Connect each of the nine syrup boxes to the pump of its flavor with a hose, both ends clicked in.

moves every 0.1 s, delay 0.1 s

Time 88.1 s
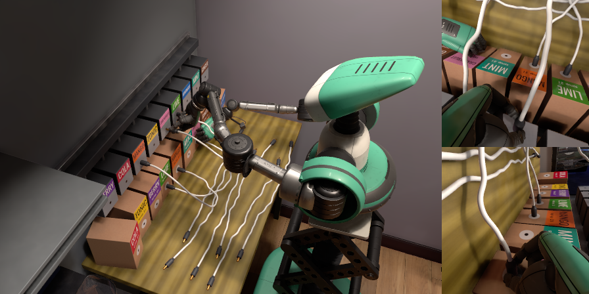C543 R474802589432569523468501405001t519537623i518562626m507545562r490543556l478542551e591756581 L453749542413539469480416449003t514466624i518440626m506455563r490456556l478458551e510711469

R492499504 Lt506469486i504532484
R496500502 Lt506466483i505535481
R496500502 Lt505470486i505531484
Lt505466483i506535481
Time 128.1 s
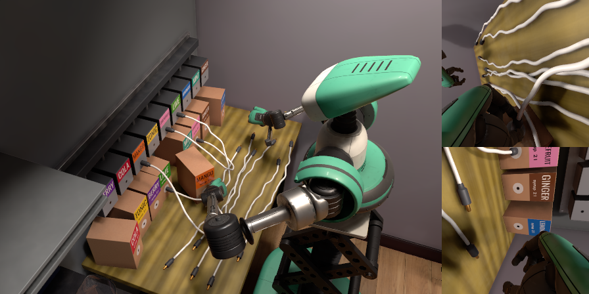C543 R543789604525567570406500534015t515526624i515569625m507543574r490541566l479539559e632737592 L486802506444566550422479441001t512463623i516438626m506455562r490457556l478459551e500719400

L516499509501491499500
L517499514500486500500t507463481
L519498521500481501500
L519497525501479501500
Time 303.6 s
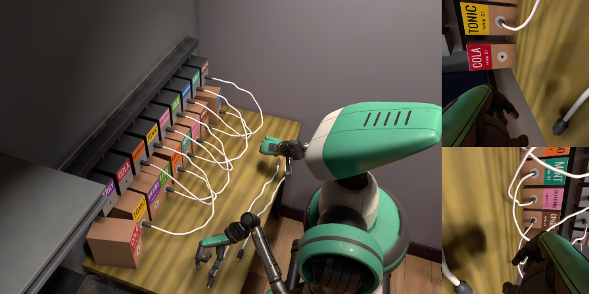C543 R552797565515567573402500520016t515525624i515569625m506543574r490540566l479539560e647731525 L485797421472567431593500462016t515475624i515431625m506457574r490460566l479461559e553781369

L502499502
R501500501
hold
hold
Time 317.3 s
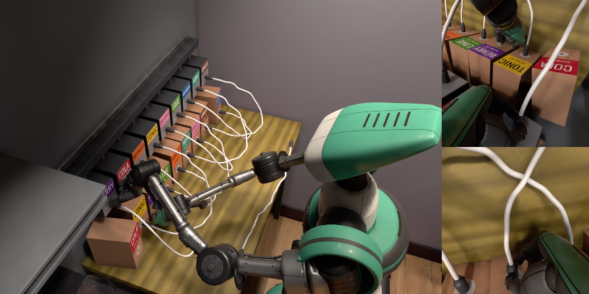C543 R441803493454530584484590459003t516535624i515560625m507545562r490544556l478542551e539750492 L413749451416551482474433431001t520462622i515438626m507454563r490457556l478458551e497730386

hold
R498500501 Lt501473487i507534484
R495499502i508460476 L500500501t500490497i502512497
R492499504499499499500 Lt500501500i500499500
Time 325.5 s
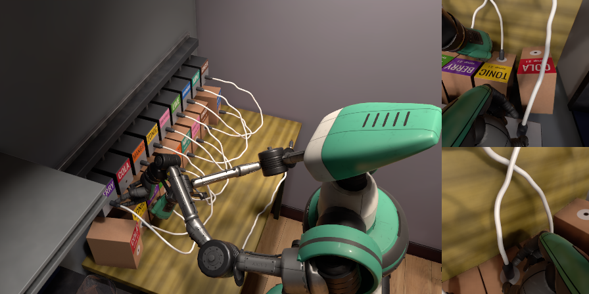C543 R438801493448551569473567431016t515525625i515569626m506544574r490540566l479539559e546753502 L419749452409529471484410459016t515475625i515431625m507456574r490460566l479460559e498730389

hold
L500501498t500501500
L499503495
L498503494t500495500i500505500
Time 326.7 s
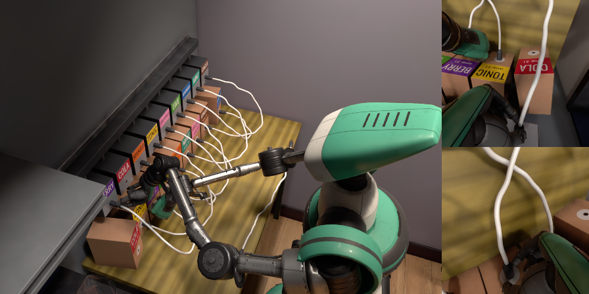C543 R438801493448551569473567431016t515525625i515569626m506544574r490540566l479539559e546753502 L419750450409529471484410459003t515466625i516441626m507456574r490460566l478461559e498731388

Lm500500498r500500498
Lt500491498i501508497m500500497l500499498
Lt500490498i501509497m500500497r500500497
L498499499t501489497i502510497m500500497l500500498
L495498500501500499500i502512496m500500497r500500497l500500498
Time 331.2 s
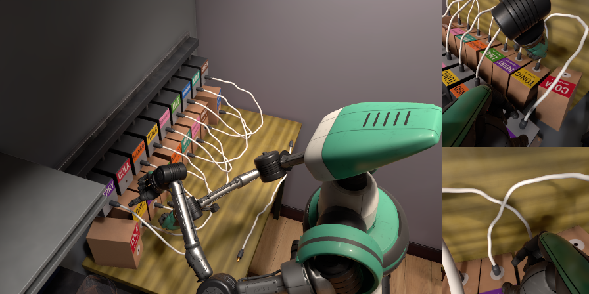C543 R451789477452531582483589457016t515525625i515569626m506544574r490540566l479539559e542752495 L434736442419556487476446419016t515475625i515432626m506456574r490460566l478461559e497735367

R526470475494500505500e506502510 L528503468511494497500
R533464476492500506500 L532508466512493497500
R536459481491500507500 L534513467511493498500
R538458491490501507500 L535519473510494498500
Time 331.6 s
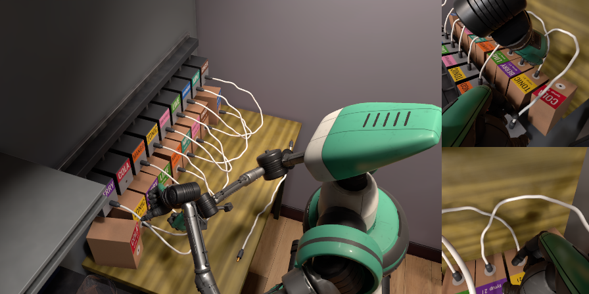C543 R462777467450535579477583449016t515525625i515569626m506544574r490540566l479539559e545753499 L446738430422561490481460410016t515475625i515432626m506456574r490460566l478461559e502742353

R537459504489502507500 L534524479509494498500
R535463519490503506500 L532528487507494498500
R533468533491503505500 L530530495505494499500
R530473542493505504500 L527530502504495499500
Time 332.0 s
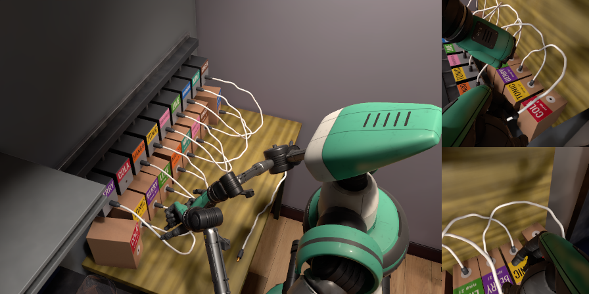C543 R477761470447541574469572438016t515525625i515569626m506544574r490540566l479539559e551755507 L460748422424564491488471405016t515475625i515432626m506456574r490460566l478461559e513750339

R528478548494506504500 L525529506504495499500
R525484550495507503500 L522527507503495499500
R524488552496508502500 L521527508503495500500
R524492553496510502500 L521526508503494500500
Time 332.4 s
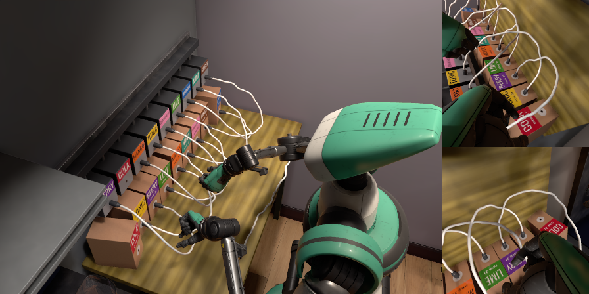C543 R488753489450545574461564434016t515525625i515569626m506544574r490540566l479539559e564754521 L469760424425565488494476403016t515475625i515432626m506456574r490460566l478461559e521756335

R524495553496512502500e542494524 L520525508502494500500
R524499552496514502500 L520524508502493500500
R524502551496515502500 L519524507502493500500
R525505550496515502500 L518523507502492500500
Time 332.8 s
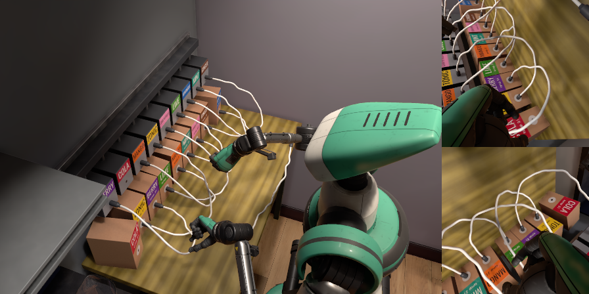C543 R498752510462548579448559438016t515525625i515569626m506544574r490540566l479539559e581752532 L477770427426565484503480402016t515475625i515432626m506456574r490460566l479461559e527762336

R526507549496516503500 L517521507502492500500
R527510549496517503500e550486509 L517520507503491500500
R528512548495517504500e549489502 L516520506503490500500
R529513546495517504500e547497495 L515518506502489501500
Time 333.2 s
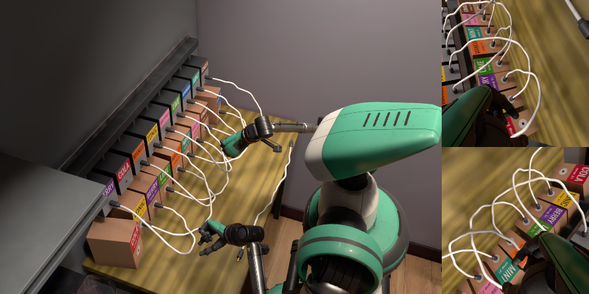C543 R509756530477552582433553448016t515525625i515569626m506544574r490540566l479539559e601746538 L484779430428566478515483403016t515475625i515432626m506456574r490460566l479461559e534768339

R531515544496517504500e543507486 L515517506502489501500
R533517543496518505500 L515515506502489501500
R535519542496518506500 L514515506502488501500
R536519540496517506500 L514513506502487501500
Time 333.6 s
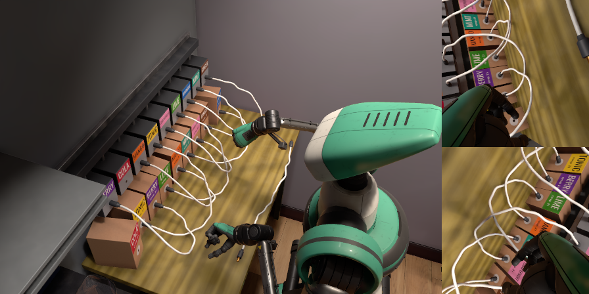C543 R522762548493557582419544462016t515525625i515569626m506544574r490540566l479539559e619748533 L490786432432566469530486406016t515475625i515432626m506456574r490460566l479461559e540773344

R537520539497517506500 L513512507503487501500
R538522538497517507500 L513511507503486501500
R539523536497516508500 L513511507502485501500
R539523534498515508500 L515510509502485501500
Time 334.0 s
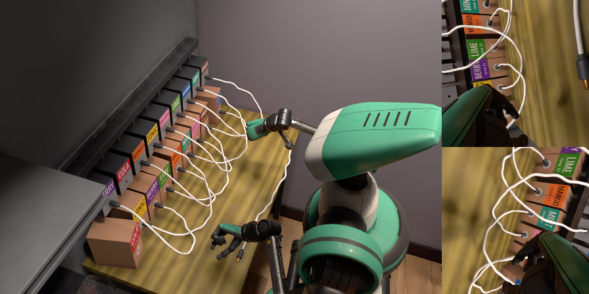C543 R538771564506562578408534480016t515525625i515569626m506544574r490540566l479539559e632756519 L496791434438567459548490413016t515475625i515432626m506456574r490460566l479461559e547777352

R540524533499515508500 L515508510502484502500
R541525532499514509500 L516508511502483502500
R541525530499513509500 L516507512502481502500
R541525528500513510500 L517506513502481502500
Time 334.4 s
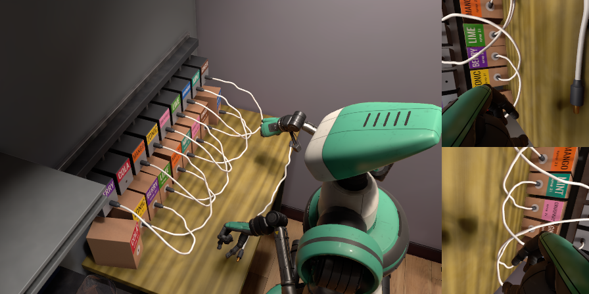C543 R555781577513565575402522498016t515525625i515569626m506544574r490540566l479539559e641760504 L502795438447567447567494426016t515475625i515432626m506456574r490460566l479461559e553780363

R540525527501512510500 L519504514502480502500
R540525524501511509500 L519503514501481502500e510499537
R538524521501510509500 L520502514501481501500e502496535
R533522517502508508500 L518501513501483502500e496495530
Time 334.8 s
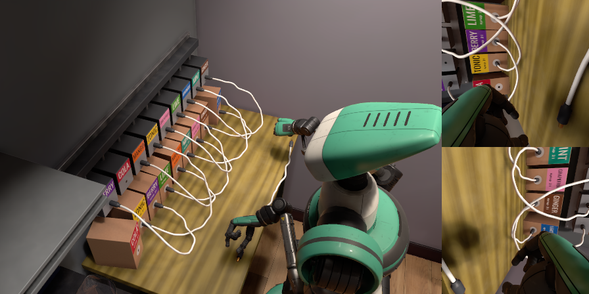C543 R571791587516567572401509514016t515525625i515569626m506544574r490540566l479539559e645762492 L510797443462567436585498447016t515475625i515432626m506456574r490460566l479461559e558781377

R526517513502506507500 L516500511501486502500e499494525
R517511507501504505500 L511500507501491501500e505497517
R508504503501502502500 L506499503
hold
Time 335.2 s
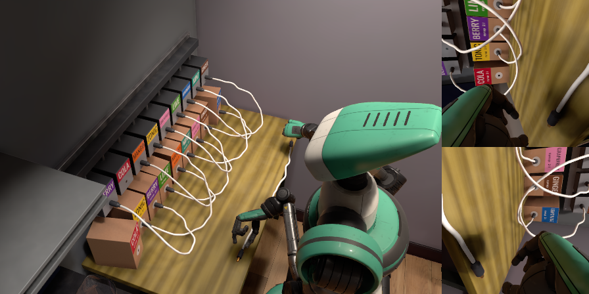C543 R581797592516567572402500522016t515525625i515569626m506544574r490540566l479539559e646762486 L516797447472567431593501462016t515475625i515432626m506456574r490460566l479461559e558779387

hold
hold
hold
hold
R500510502 L499510500e496500498
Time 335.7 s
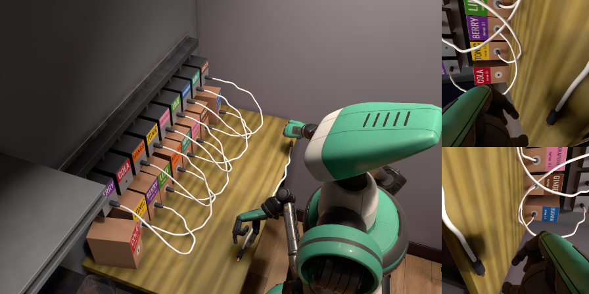C543 R581797592516567573402500522016t515525625i515569626m506544574r490540566l479539559e646762486 L516797446472567431593500462016t515475625i515432626m506456574r490460566l479461559e559779388

R501520504 L499521499e491500495
R501529504500499500500 L499532499e486500493
R501532504 L500535499500501500500e484499494
R501530502 L500531499e484498496
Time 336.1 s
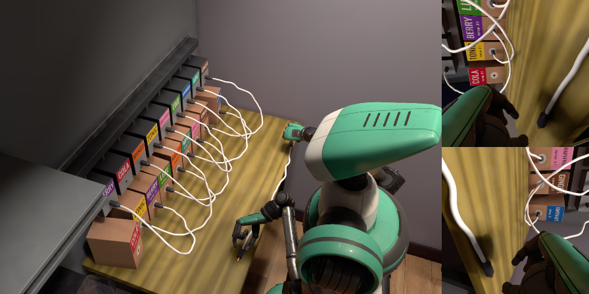C543 R581804593516567573402500521016t515525625i515569626m506544574r490540566l479539559e645763486 L516804446472567431593500462016t515475625i515432626m506456574r490460566l479461559e556779386

R500523501 L500523500e487498498
R500512500 L500513500e492499500
L500505500
hold
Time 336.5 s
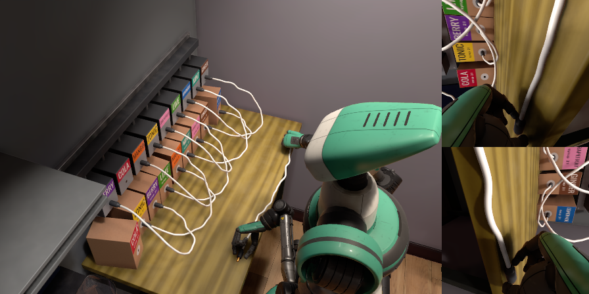C543 R581814594516567573402500521016t515525625i515568626m506544574r490540566l479539559e643764487 L516814446471567431592501462016t515475625i515432626m506456574r490460566l479461559e551779385

hold
R501501500t500506500i500494500 L500501500t501495500i501506500
R501503500 Le495499500
Rt500506500i500493500 Lt501494500i500507500
Rt500505500i501492500 Lt501495500i501508500
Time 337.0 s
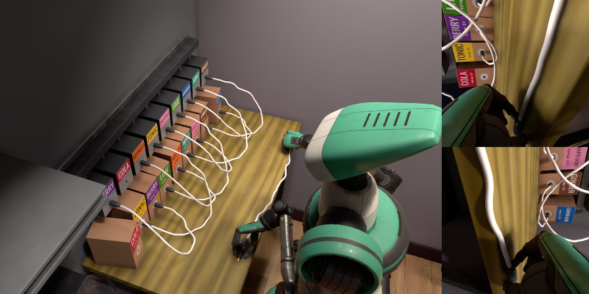C543 R581814594515566573402500521011t515529625i515566626m506544574r490540566l479539559e644764487 L516814446471567432592501462012t514472625i515434626m506456574r490460566l479461559e550778385

R501503500499501500500t500505500i501491499 Lt501495500i501508500
Rt500501499i501494498 Lt501495500i501507499
Rt501516494i503480493m500500498r500500499l500500499 Lt501492498i502513496
Rt503530487i506468485m500500497r500500497l500500497 Lt503478491i505527489m500500497r500500498l500500498
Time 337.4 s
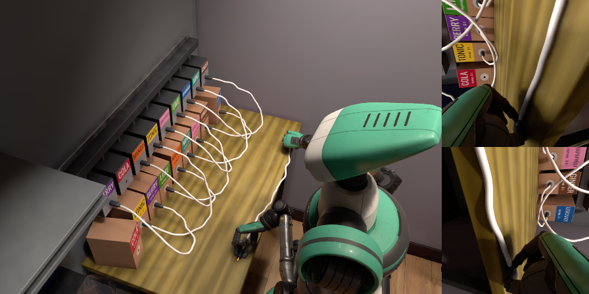C543 R581814594515567573402499521006t515532625i515562627m506544574r490540566l479539559e643765487 L516814446471567432592501462006t514468625i515438627m506456574r490460566l479461559e549778385

Rt506541478i509460476m500500497l501500497 Lt505466484i508536481r500500497l501500497
R500501499t506541478m500500497r500500497 L500500500t504468485i507534483m500500497
R498490497499499499500t506541478m500500497r500500497l501501498 L500492499499501499500t504467485i507537481m500500497r500500497l501499498
R493477494499498498500m500500497l500500498 L499483498499503498500t505467484i508537480m500500497r500500497l500500498e501501495
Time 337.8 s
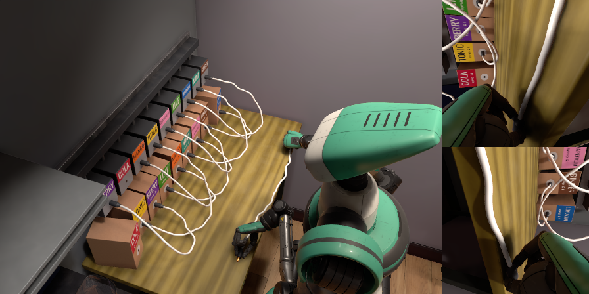C543 R581814594516567573402499521003t515534624i516559625m506544571r490540563l479539557e643765487 L516814446471567432592501462002t515465624i515440626m507456572r490460563l479461557e549778385

R484463489499496496500t505537481i508463479m500500497r500500497l500500498 L496476497499508497500t504470486i506534483m500500497l500500498e502502489
R475458482499493493500t504530486i506470485m500500497l500500498 L494476494498513496500t503477491i504526489m500500497r500500497l500500498e504504482
R467458477499491491500t503523491i504477490m500500497r500501497l500501498 L491480492497517495500t502486495i503518493m500500497l500499498e502504478
R462463474499489490500t502519493i503481492m500500497l500501498 L490485491496519495500m500500497r500499497l500499498
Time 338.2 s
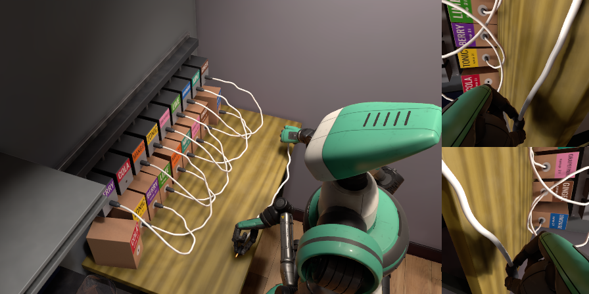C543 R576802590515567573401505516003t515534624i516559625m506544567r490540560l479540554e645763488 L514806445467567434588496452003t514466624i517440626m507456568r490460560l479460554e550779381

R459467472499489490500t503522492i503478491m500500497r500501498l500501498 L489488492496518495500t503483494i502520492m500500497l500499498
R457470471499488489500t504526489i503474488m500500497 L489489493495517495500i502518493m500500497r499499498l500499498
R457472471500488489500t504524490i500475488m500501498r499501498l500501499e486499531 L488491493495516495500t504481494i502520493m500499498
R457474470500488490500t507523491i496473487 L488492493495515495500t504480493i502521492r500499499
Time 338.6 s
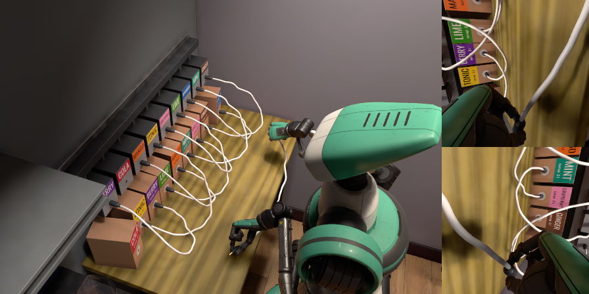C543 R559788579514565575402520501000t513536623i525559626m506544563r490541557l478541551e643762496 L510801442456566440572487432004t514467624i518441626m507456564r490459557l478459551e547779372

R457475468500487491500t510522492i501474488r500501499 L488493493494513495500r500498499
R457475466500487491500t509519493i502478491r500502499 L488493494494512496500
R458476466501486492500t506524491i504476490 L489494494494511496500
R459477465501486493500t503528488i505473487r500501500 L489494495494511496500t503482494i500520492
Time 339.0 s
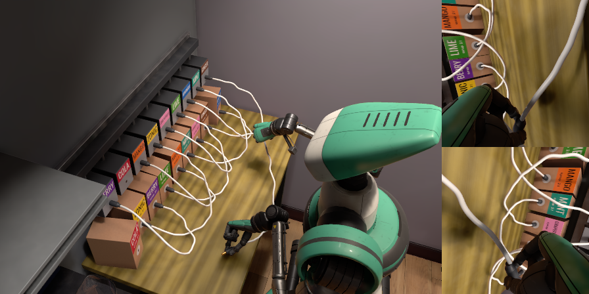C543 R542777566509563577407533484004t517534624i515559626m506545562r490542556l478542551e635760511 L505798440449565444557477421004t515467624i519441627m507455563r490457556l478458551e542778366

R460477463501486493500t502531485i506469484 L488494495494510496500
R461477463502485493500t503534483i504464480 L488493495493510496500i502519493
R462478462502485494500t504538480i507462478 L488493496493510496500
R463479460502485495500t505539478i509461476e457487526 L488493497492510496500
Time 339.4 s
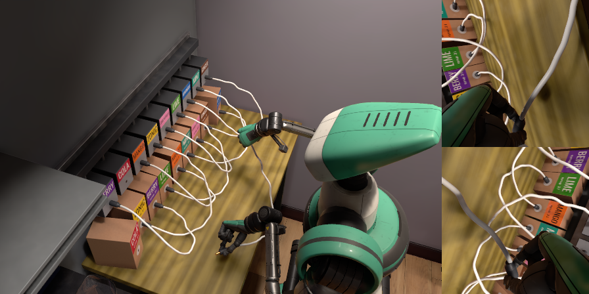C543 R525768551500560580416543468003t518535624i516560626m506545562r490543556l478542551e622755526 L500795438444563446543467416004t516467624i515441626m507455563r490457556l478458551e537776363

R465480458502484496500e454491518 L487493497492509496500
R466480457502484496500t504538479e452497510 L486492497492509497500
R466481456501484497500e450502503 L485491497492509497500t502483494i503518493
R466482455501483497500e448505496 L485490498491510497500
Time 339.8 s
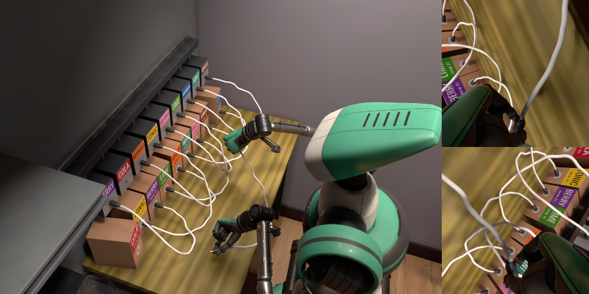C543 R511760535487557581427550453002t518535624i516560626m506545562r490543556l478542551e604750535 L495792437440560447530455416004t516467624i515441626m507455563r490457556l478458551e532774363

R467484454501483498500e449507491 L485490499491510497500
R468483453501484499500 L484489501491510498500t502481494i503519493
R468483454501485499500 L483489502491509498500t503480493i504521492
R468482454501486499500 L482488503491510499500
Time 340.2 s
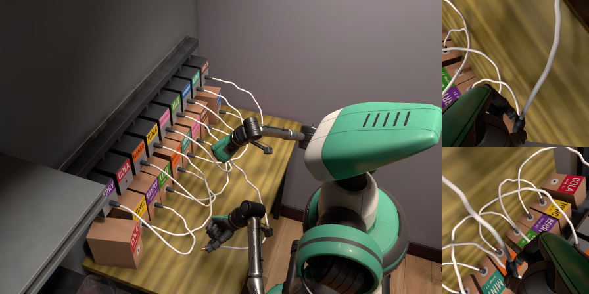C543 R497753516472556578441554440002t518535624i516560626m506545562r490543556l478542551e583752532 L488788436435555448517444419004t516467624i515441626m507455563r490457556l478458551e527771364

R467482455501487499500 L481488504492510499500t502480493e479485505
R467482456500488500500 L480489505492509499500e479483505
R465482457500488500500t502538479i509460475 L478490506492508499500t502478492i501523490
R463483459500489500500 L477491508493509500500t503480493i501521491
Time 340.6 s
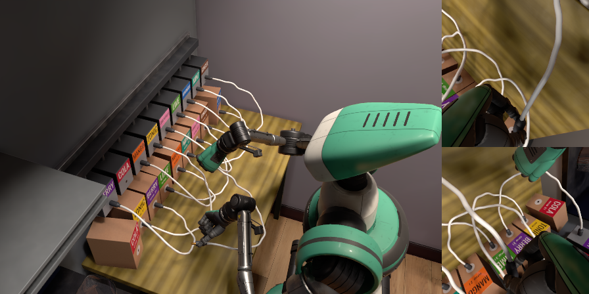C543 R483746498459556572454556431002t518535624i516560626m506545562r490543556l478542551e563751523 L480783438429550451505434425004t515467624i518441626m507455563r490457556l478458551e519766366

R461485460500491500500 L475493509494508500500i497522491
R458487462500492501500 L473495509494507500500t508480493i495523489
R455490464500493501500 L471499510495506500500t509482494i496522491
R452494468499494501500 L468503510496506500500t510480493i495523489
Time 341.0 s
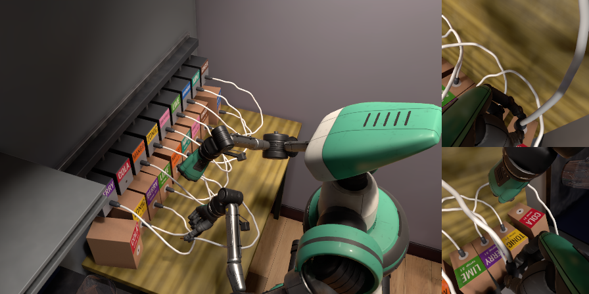C543 R467740481450555567464557426002t517535624i516560626m506545562r490543556l478542551e547745513 L470780441424546454497427432001t512465624i525442626m507455563r490457556l478458551e514761370

R449498472499495500500e473475477 L464510509497505500500t508475490i503524490
R447502478499496500500e476467483 L460517508498504501500t503473489i504526489
R448505488e480470484 L458525507t501470487i505528487
R452508497e485479481 L458528506500502500500t500469486i506531485
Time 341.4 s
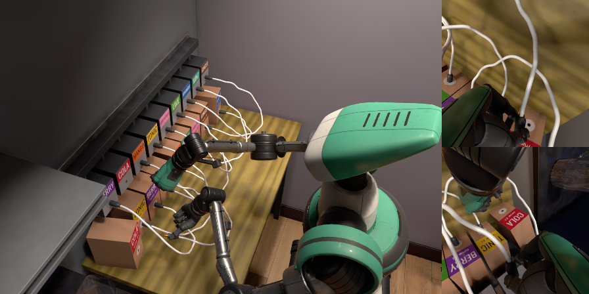C543 R446739469446556563469557424002t517535624i516560626m506545562r490543556l478542551e535734502 L455784445421543457493424436004t521467624i516441626m507455563r490457556l478458551e510757374

R462509503499499501500 L464528503t500467485i507533483
R473507506 L473521502t500468485
R486504506 L486513500t500469486i507532484
Lt499470487i506531485
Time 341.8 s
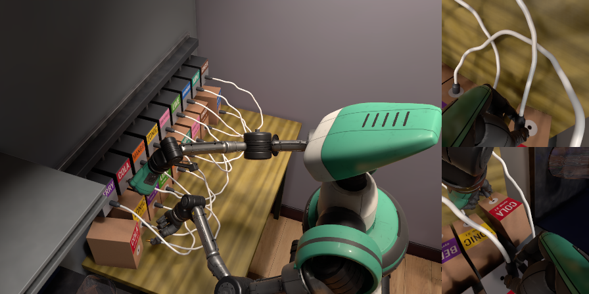C543 R430742469445556562470557423002t517535624i516560626m506545562r490543556l478542551e530727495 L440794446421543458492423436003t520466624i516441626m507455563r490457556l478458551e509755378

Rt502535482i508461478 Lt498474489i505528487
Rt500528488i506468484r499500499l500500499 Lt497482493i504520492m500500499
Rt499520492i504475489m500500499r499501499l500501499 Lt496488496i502515495
Rt500517494i503478491 Lt497487496
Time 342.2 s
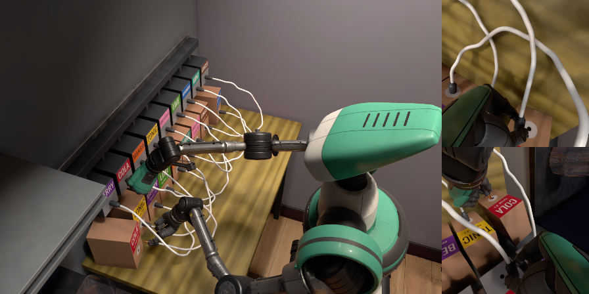C543 R429742470444555562470556423003t515535624i516560626m506545562r490543555l478542551e529727495 L439795446420543458492424436004t519466624i517441626m507455563r490457556l478458551e509755378

Rt503517494 Lt500486496
Rt506518494m500500501l500499501 Lt501484495i502516494m500500501
Lt502483495i503517494
Ri504479492r500499501 Lt501483495
